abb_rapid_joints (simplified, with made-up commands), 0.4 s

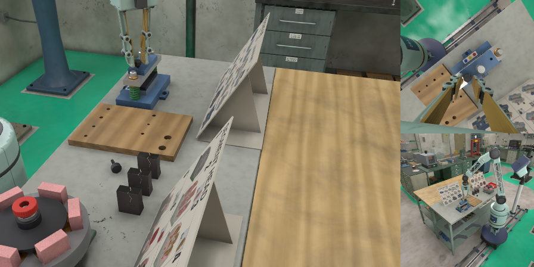R joints 50 12 126 0 42 -95, 370 -400 1010, 0 0 -100, 71 -70 0, 34. Torso joints 15. Base. Camera -727 -860 1515, 81 18 -56, 24 -97 2
MoveAbsJ [49.6,11.9,126.2,0.2,41.9,-95.4], v10, fine, tool0;
g_MoveTo 34.3;
Set_torso [14.5];
Set_base [0.0,0.0,0.0];

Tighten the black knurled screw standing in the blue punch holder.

MoveAbsJ [49.5,12.0,126.2,0.2,42.1,-95.3], v10, fine, tool0;
g_MoveTo 39.9;
